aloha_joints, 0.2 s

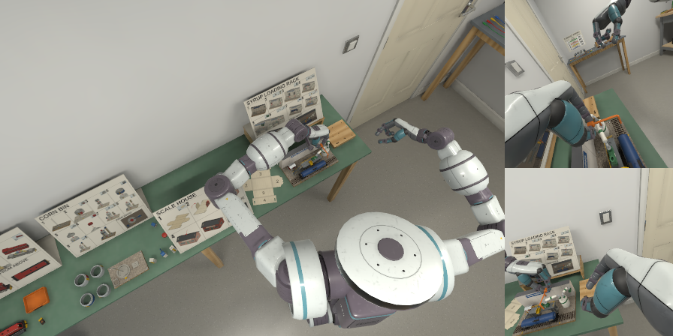R joints 21 65 -4 112 91 -52 32, 620 -340 1129, 1 71 -71, 100 0 2, 9, tips 22 37 153, 23 79 155, 9 54 92. L joints 78 32 -76 96 81 -48 -3, 682 -82 1023, -6 -19 -98, -47 87 -14, 0, tips 21 -43 153, 25 -71 155, 9 -55 79. Torso joints 551. Base. Camera -60 319 2392, 43 -2 -90, -12 -99 -4
[1.363, 0.564, -1.322, 1.668, 1.418, -0.845, -0.047, 0.00, 0.021, -0.043, 0.153, 0.025, -0.071, 0.155, 0.009, -0.055, 0.079, 0.369, 1.128, -0.071, 1.950, 1.580, -0.915, 0.567, 0.07, 0.022, 0.037, 0.153, 0.023, 0.079, 0.155, 0.009, 0.054, 0.092, 0.551, 0.000, 0.000, 0.000]

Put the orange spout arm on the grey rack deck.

[1.339, 0.634, -1.331, 1.704, 1.455, -0.827, -0.096, 0.00, 0.022, -0.054, 0.150, 0.026, -0.060, 0.151, 0.009, -0.055, 0.079, 0.372, 1.127, -0.073, 1.948, 1.581, -0.917, 0.565, 0.08, 0.021, 0.037, 0.153, 0.023, 0.079, 0.155, 0.009, 0.054, 0.092, 0.551, 0.000, 0.000, 0.000]
